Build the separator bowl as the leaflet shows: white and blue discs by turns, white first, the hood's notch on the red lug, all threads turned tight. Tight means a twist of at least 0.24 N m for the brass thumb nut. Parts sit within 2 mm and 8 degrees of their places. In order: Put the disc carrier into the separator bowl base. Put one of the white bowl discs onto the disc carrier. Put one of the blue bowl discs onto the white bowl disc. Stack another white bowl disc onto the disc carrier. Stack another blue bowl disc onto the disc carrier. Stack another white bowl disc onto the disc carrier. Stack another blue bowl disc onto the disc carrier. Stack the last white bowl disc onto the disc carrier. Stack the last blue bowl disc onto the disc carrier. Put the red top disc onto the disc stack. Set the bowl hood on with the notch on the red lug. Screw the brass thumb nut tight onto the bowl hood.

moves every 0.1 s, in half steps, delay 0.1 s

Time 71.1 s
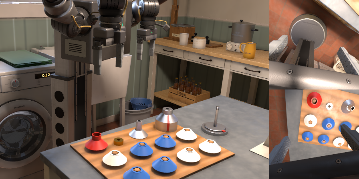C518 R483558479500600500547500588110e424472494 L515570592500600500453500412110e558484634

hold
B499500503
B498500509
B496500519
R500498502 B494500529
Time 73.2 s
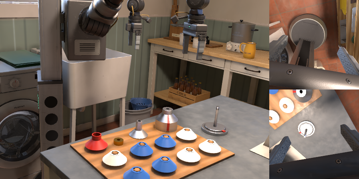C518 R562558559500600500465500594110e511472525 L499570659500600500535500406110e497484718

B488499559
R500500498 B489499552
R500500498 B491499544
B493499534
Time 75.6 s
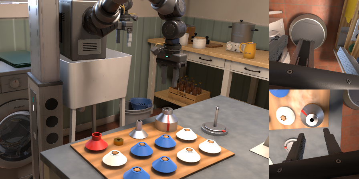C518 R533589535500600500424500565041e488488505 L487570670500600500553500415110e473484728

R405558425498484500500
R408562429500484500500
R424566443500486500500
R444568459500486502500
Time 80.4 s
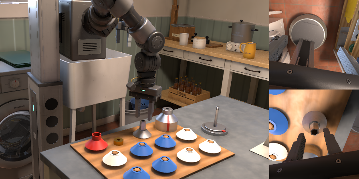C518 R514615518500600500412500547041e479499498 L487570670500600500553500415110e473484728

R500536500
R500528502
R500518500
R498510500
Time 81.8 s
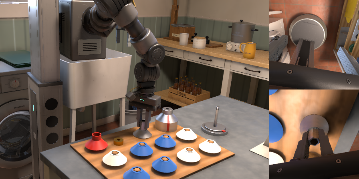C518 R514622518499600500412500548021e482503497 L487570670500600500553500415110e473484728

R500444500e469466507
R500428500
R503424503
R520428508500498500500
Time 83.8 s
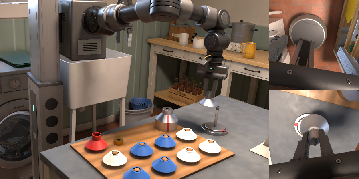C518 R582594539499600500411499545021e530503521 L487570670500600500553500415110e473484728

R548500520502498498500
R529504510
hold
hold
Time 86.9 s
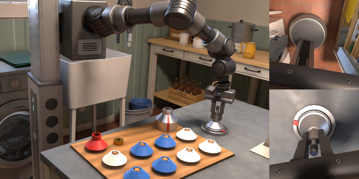C518 R590620542500600500411500545022e541514530 L487570670500600500553500415110e473484728

hold
R500500500
R500498498
R500474500
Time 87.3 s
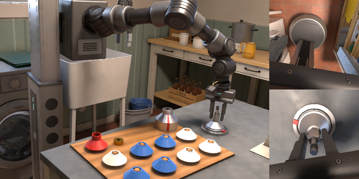C518 R591620542500600500411500545033e541514530 L487570670500600500553500415110e473484728

R498442502500500500540
R498418502500500500540
R496410499500500500540
R477426481500498500540
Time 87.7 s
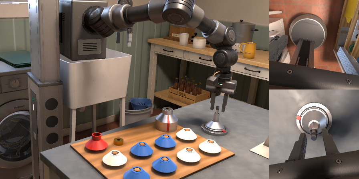C518 R590606543500600500411500545048e537507527 L487570670500600500553500415110e473484728

R451454458500498500540
R430496442500498502528e438510434
R424524437e438502444
R419540434498498502500e440492454
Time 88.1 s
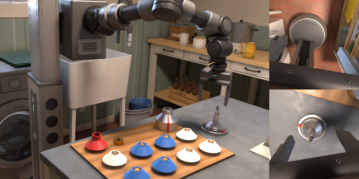C518 R578602532500600501410500543091e525507515 L487570670500600500553500415110e473484728

R415546433498496500500e443482464
R420546436
R425548439500498502500
R440544452500498502500
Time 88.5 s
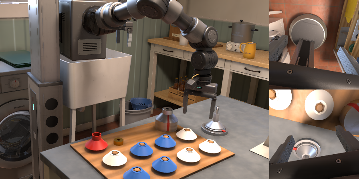C518 R562612520500600500409500541091e514503509 L487570670500600500553500415110e473484728

R460542466
R480528482
R493512495500498500500
hold
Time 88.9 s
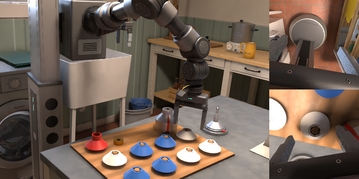C518 R557618515500600500408500540091e513504508 L487570670500600500553500415110e473484728

hold
R498504500
R498526500
R498548500
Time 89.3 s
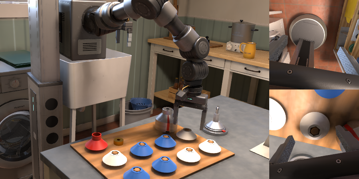C518 R557620515500600500408500540091e513505508 L487570670500600500553500415110e473484728

R498550500
R500536500
R500518500
hold
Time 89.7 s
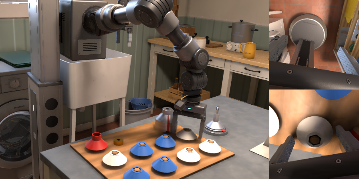C518 R557628515500600500408500540091e515511507 L487570670500600500553500415110e473484728

hold
R500498502500500500481
hold
R500500500
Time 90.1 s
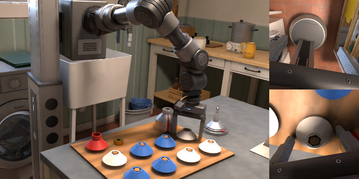C518 R557628516500600500408500540086e515511507 L487570670500600500553500415110e473484728

hold
hold
hold
R500496500500500500493
R500474502500500500504
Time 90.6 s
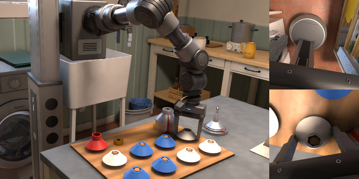C518 R557628515500600500408500540077e515511507 L487570670500600500553500415110e473484728

R505450505
R520436516500492500500
R536438531498486500500
R553442543498482500500
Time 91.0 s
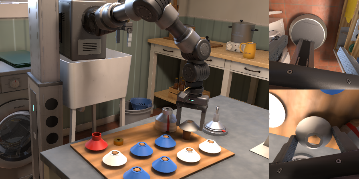C518 R561616519500600500406500535077e514505508 L487570670500600500553500415110e473484728

R562446549500482500500
R568448556500482500500
R570450558500482500500e547518528
R570450558500482500500e554502541
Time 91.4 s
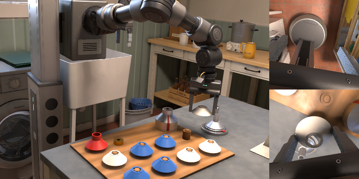C518 R574605529500600500403500523077e522508512 L487570670500600500553500415110e473484728

R572454557500482500500e558478557
R570470556500482500500
R561492554502482500500
R539514536502484500500
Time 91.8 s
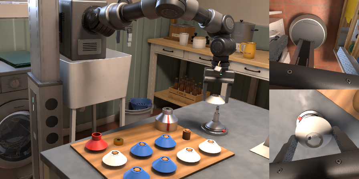C518 R588599540499600499401499510077e534504525 L487570670500600500553500415110e473484728

R520528516502488498500
R505522503502492498500
hold
hold
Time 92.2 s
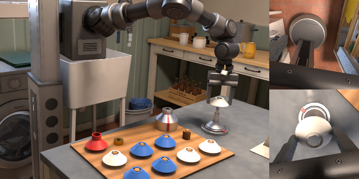C518 R591603542500600500400500504077e537505528 L487570670500600500553500415110e473484728

hold
R500500500
hold
R500512500
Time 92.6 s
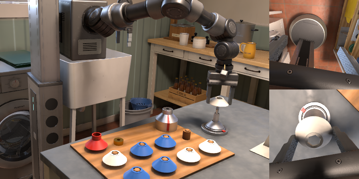C518 R591603542500600500400500504077e537505528 L487570670500600500553500415110e473484728

R498530502
R498548502
R500560502
R500558500
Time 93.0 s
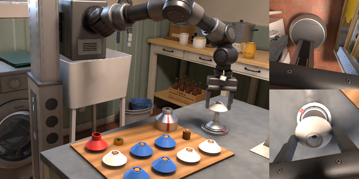C518 R591612543500600500400500504077e539509529 L487570670500600500553500415110e473484728

R500546500
R500530500
R498520502
R498520502
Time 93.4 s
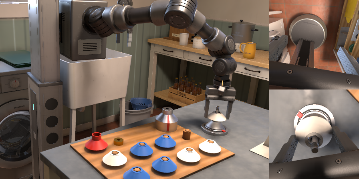C518 R591620543500600500400500504077e541513530 L487570670500600500553500415110e473484728

R500526500
R502528500
R500528500
R500522500
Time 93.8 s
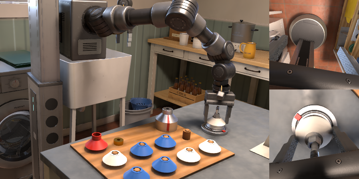C518 R591625543500600500400500504077e543516531 L487570670500600500553500415110e473484728

R500512500
hold
hold
R498498500500500500511
hold
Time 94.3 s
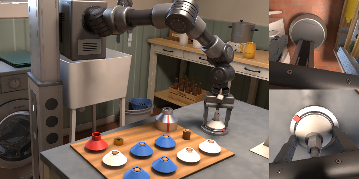C518 R591627542500600500400500504077e543517531 L487570670500600500553500415110e473484728

R500500500
hold
R500494502
R500470502
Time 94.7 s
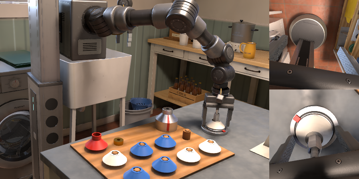C518 R591627542500600500400500504088e543516532 L487570670500600500553500415110e473484728

R500442500
R498420500
R495414497498500500503
R488416491
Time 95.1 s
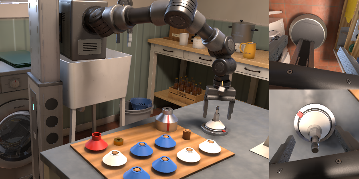C518 R591614543500600500400500504088e539509528 L487570670500600500553500415110e473484728

R474426477
R452454460
R434484445e437498438
R420508436e434488445
